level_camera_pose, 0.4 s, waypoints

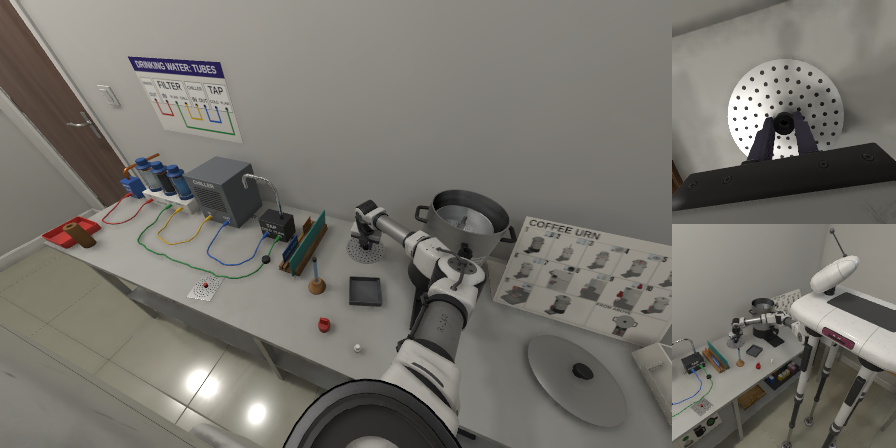R 124 695 627, 9 98 20, 93 -1 -36, 26. Base. Camera 715, 0 68 74, 100 0 0
R531674407509598520593499464026 B500500500

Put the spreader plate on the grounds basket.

R529636408508598521593500464015
